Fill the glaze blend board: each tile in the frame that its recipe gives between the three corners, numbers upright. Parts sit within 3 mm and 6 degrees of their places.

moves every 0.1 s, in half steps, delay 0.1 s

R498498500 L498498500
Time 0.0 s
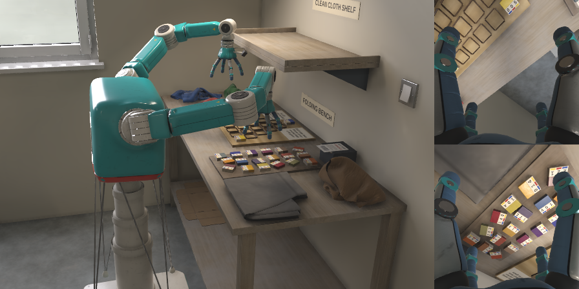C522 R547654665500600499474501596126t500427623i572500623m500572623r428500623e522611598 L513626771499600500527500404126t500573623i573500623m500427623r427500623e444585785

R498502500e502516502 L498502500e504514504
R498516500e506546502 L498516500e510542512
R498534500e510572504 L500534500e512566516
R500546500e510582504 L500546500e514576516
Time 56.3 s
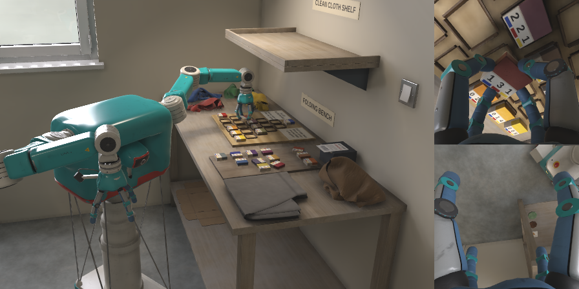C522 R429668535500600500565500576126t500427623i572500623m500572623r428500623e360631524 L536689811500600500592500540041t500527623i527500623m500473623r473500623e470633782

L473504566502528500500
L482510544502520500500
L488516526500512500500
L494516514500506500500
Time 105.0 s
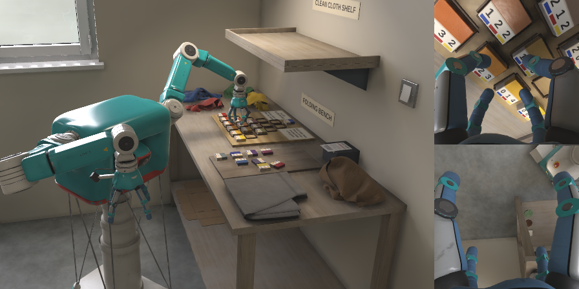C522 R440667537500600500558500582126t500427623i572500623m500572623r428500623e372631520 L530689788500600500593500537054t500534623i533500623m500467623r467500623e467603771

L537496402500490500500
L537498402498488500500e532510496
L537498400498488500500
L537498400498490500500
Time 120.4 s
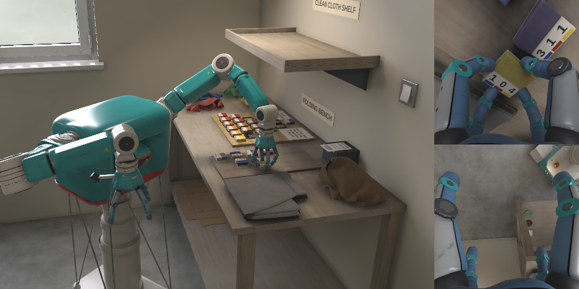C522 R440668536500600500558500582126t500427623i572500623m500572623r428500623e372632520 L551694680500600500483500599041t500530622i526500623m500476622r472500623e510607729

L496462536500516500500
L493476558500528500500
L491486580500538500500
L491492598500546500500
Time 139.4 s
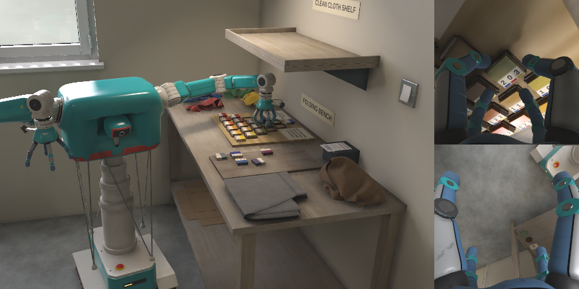C522 R354668619500600500590500544126t500427623i572500623m500572623r428500623e287632637 L560689775500600500524500403054t500534623i534500623m500466623r467500623e508648821

L495496402500498500500
L495496402
L495496400
L495496400
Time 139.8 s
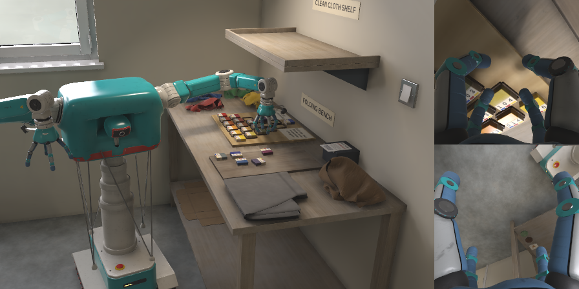C522 R354667619500600500590500544126t500427623i572500623m500572623r428500623e287632637 L560689756500600501525501403054t500534623i534500623m500466623r467500623e514641811

L495498402
L495498408498498500500
L497500416
L497504434
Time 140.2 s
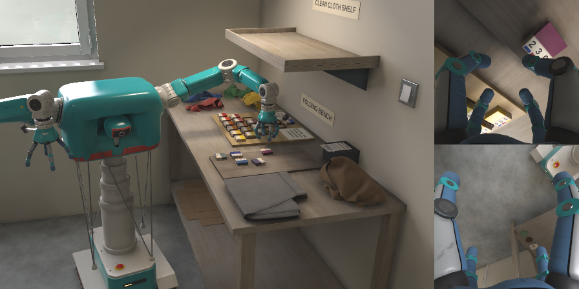C522 R354667619500600500590500544126t500427623i572500623m500572623r428500623e287632637 L559689734500600501526501403054t500534623i534500623m500466623r467500623e517625792

L497506452
L498510472
L498510484
L500506494
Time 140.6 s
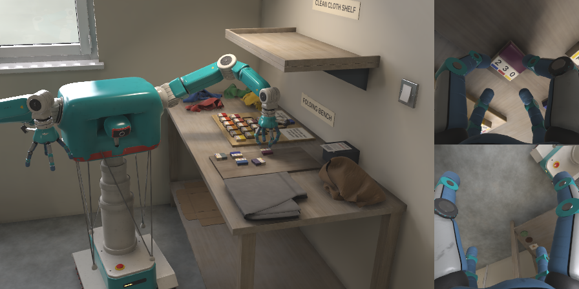C522 R354668619500600500590500544126t500427623i572500623m500572623r428500623e287632637 L558691722500600500526500404054t500534623i534500623m500466623r467500623e516618778

hold
hold
hold
L498508502
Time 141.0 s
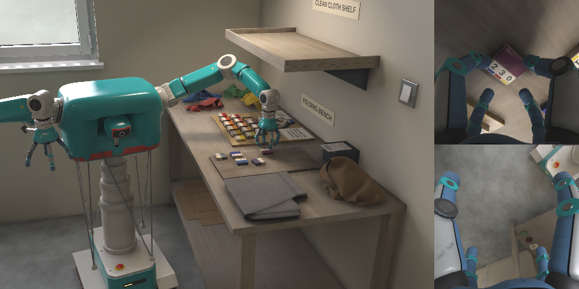C522 R355667619500600500590500544126t500427623i572500623m500572623r428500623e287632637 L559692721500600500526500404054t500534623i534500623m500466623r467500623e516618777

L498522502
L498528502
L498524502t500496500i496500500m500504500r504500500
L498516502t500495500i495500500m500505500
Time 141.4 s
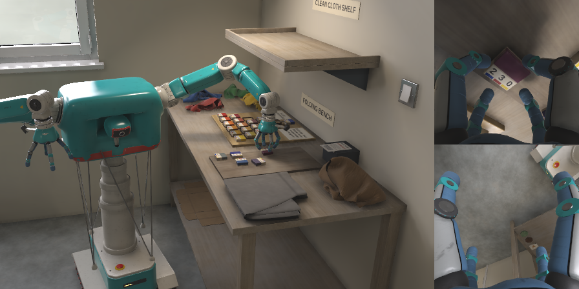C522 R355668619500600500590500544126t500427623i572500623m500572623r428500623e287632637 L558697722500600500526500404054t500534623i534500623m500466623r467500623e517619776

L500508500t500495500i495500500m500505500r505500500
L500502500t500495500i495500500m500505500r504500500
Lt500495500i495500500m500505500r504500500
Lt500499500i499500500m500502500r501500500
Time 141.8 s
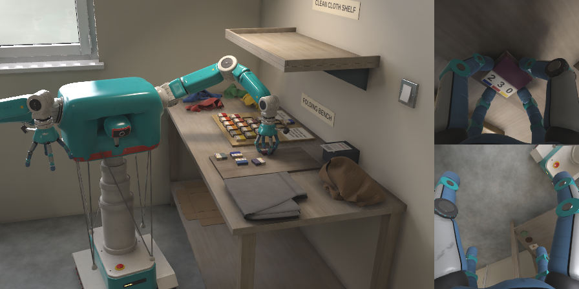C522 R355668619500600500590500544126t500427623i572500623m500572623r428500623e287632637 L558699721500600500526500404045t500529623i529500623m500471623r471500623e517619775

Lt500496498i493500498m500507498r507500498
L498496502t500492496i488500495m500513495r512500495
L498480502t500489496i484500494m500516494r516500494
L500464502500498500500i485500494r515500495
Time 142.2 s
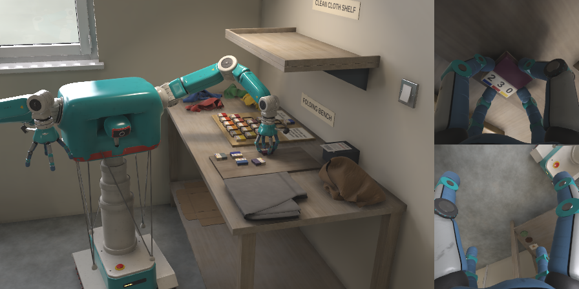C522 R355668619500600500590500544126t500427623i572500623m500572623r428500623e287632637 L558699722500600500526500404042t500527623i527500623m500472623r472500623e517619775

L502454510500496500500r514500495
L504454522500492500500
L510464544500484500500i486500495
L513478566500476500500
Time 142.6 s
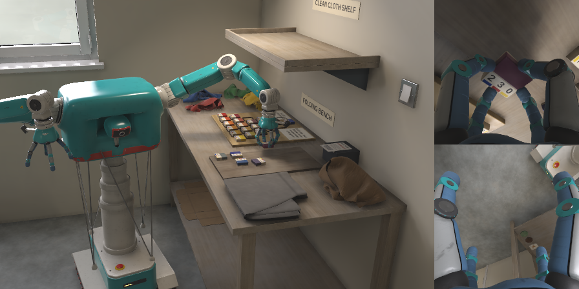C522 R355668619500600500590500544126t500427623i572500623m500572623r428500623e287632637 L559689725500600500531500405041t500527623i527500623m500472623r472500623e516619783

L515490586500468500500
L517498600500462500500e503584598
L515500606500458500500e493590594
L509498610500458500500
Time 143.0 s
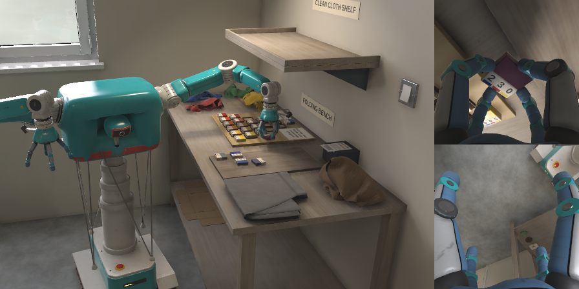C522 R355667619500600500590500544126t500427623i572500623m500572623r428500623e287632637 L563688744500600499554499416041t500527623i527500623m500472623r472500623e516636803

L505496610500460500500
L501498610502460500500
L497498608502460502500
L493498608500460502500
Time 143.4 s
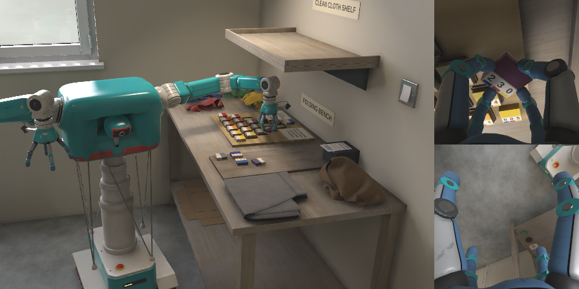C522 R355667619500600500590500544126t500427623i572500623m500572623r428500623e287632637 L563688765501600499575499434041t500527623i527500623m500472623r472500623e512647815

L489498608500460500500
L483498606502460500500
L479498606502460500500
L475500606500460500500
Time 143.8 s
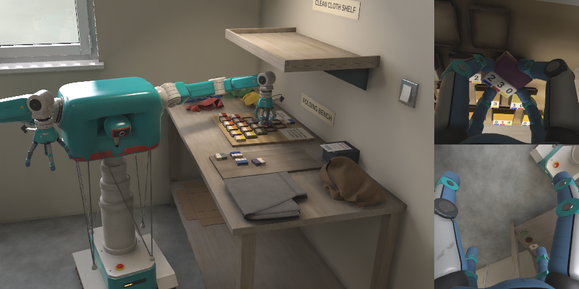C522 R355667619500600500590500544126t500427623i572500623m500572623r428500623e287632637 L561688789500600499592500460041t500527623i527500623m500472623r472500623e503655827

L471500604500460500500
L467498602500460500500
L463498602500460502500
L461498598502460502500
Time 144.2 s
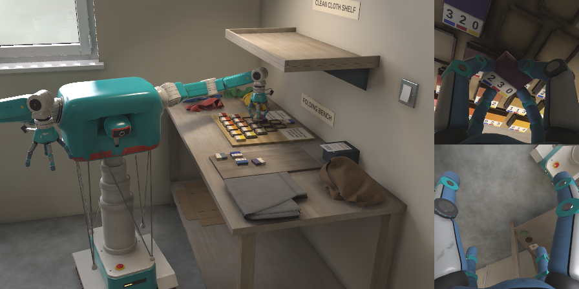C522 R355667619500600500590500544126t500427623i572500623m500572623r428500623e287632637 L554688812501600499600499491041t500527623i527500623m500472623r472500623e491659837

L463500584502464500500
L467504566500472500500
L478512546500482500500
L486518528500490500500
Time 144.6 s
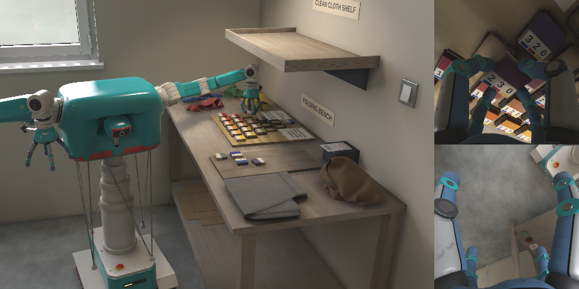C522 R354667619500600500590500544126t500427623i572500623m500572623r428500623e287632637 L546689831500600500598500518041t500527623i527500623m500472623r472500623e480661844

L494518512500494500500
L498514504
L500508500
hold
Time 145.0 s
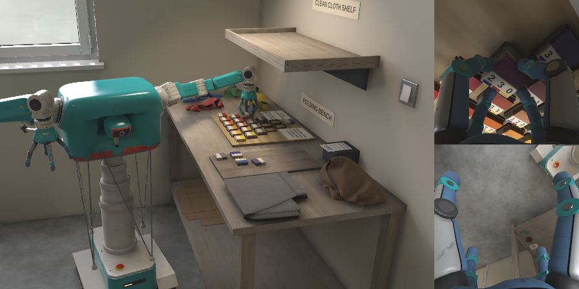C522 R355667619500600500590500544126t500427623i572500623m500572623r428500623e287632637 L544693835500600500597500523041t500527623i527500623m500472623r472500623e477663845

hold
hold
hold
L500502502
